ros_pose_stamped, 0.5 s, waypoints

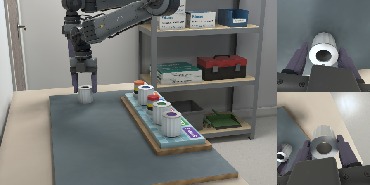R 353 -221 172, 0 -1 -100, -34 -94 1, 54. L 335 -14 64, -1 0 -100, 93 -36 -1, 63. Base. Camera 467 1410 474, -22 -93 -29, -97 24 -1
right_pose: {position: {x: 0.3526, y: -0.2205, z: 0.1718}, orientation: {x: 0.985, y: -0.175, z: 0.000, w: 0.004}}
right_gripper: {position: 0.0541}
left_pose: {position: {x: 0.3346, y: -0.0138, z: 0.0639}, orientation: {x: -0.824, y: -0.566, z: 0.007, w: 0.003}}
left_gripper: {position: 0.0629}
base: {forward: 0.0000, left: 0.0000, turn_left: 0.000}

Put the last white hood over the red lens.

right_pose: {position: {x: 0.3527, y: -0.2206, z: 0.1719}, orientation: {x: 0.985, y: -0.175, z: 0.000, w: 0.003}}
right_gripper: {position: 0.0460}
left_pose: {position: {x: 0.3330, y: -0.0114, z: 0.0737}, orientation: {x: -0.807, y: -0.591, z: 0.006, w: 0.003}}
left_gripper: {position: 0.0457}
